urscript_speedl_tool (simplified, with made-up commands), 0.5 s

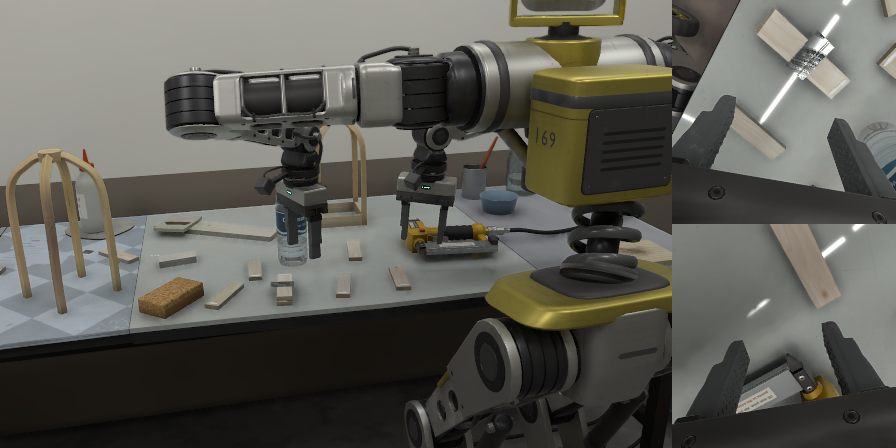R 163 461 1251, -7 100 1, -97 -7 24, 60. L -70 443 1162, 0 100 1, -52 0 85, 75. Base. Camera 539, -1 33 94, 100 2 0

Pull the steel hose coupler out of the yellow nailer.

right: speedl(in_tool([-0.217, -0.140, -0.055, -0.26, 0.10, 1.23]), a=5)
right: rq_move(116)
left: speedl(in_tool([-0.184, -0.044, -0.039, 0.00, 0.01, -1.34]), a=5)
left: rq_move(80)
set_base([0.000, 0.000, 0.000])
